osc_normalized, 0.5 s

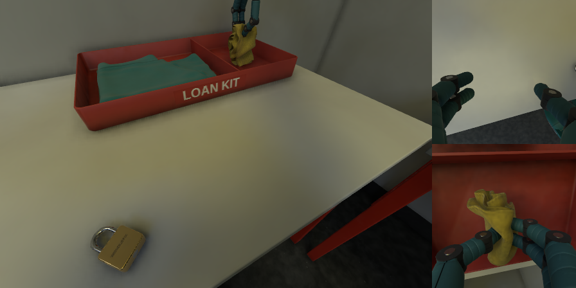R 600 -523 910, 17 -3 -98, 96 -22 18, 6, tips 0 -11 144, 12 12 146, -12 12 146. L 425 219 987, 15 -10 -98, -52 -85 1, 78, tips 0 48 146, 12 -47 147, -12 -47 147. Base. Head -40 45. Camera 170 -52 1045, 54 -46 -71, -64 -77 0

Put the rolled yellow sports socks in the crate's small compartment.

[0.186, -0.039, -0.121, -0.041, -0.165, 0.008, 1.00, 0.000, 0.000, 0.000, 0.000, 0.000, 0.000, 0.000, 0.000, 0.000, 0.000, 0.000, 0.000, 0.000, 0.000, 0.000, -0.24, 0.000, 0.000, 0.000, 0.000, 0.000, 0.000, 0.000, 0.000, 0.000, 0.000, 0.000, 0.000, 0.000, 0.000]
